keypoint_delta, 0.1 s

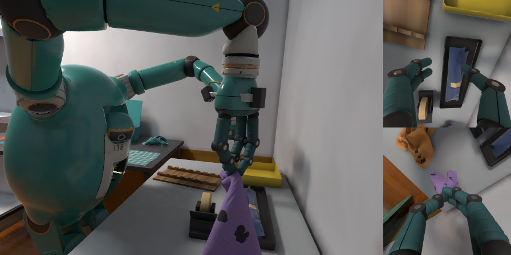R 76 130 405, -1 100 1, 73 0 68, 0, tips 0 -5 145, 12 -1 144, -12 7 147. L 179 281 926, 10 100 -2, 98 -10 -16, 58, tips 0 38 146, 12 -37 147, -12 -37 147. Base. Camera 420, 1 17 99, 100 -5 0

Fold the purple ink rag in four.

R493475516500500498498500500t500515492i500494497m500486494 L500500500505500499496501501t500500500i500500500m500500500 B500500500
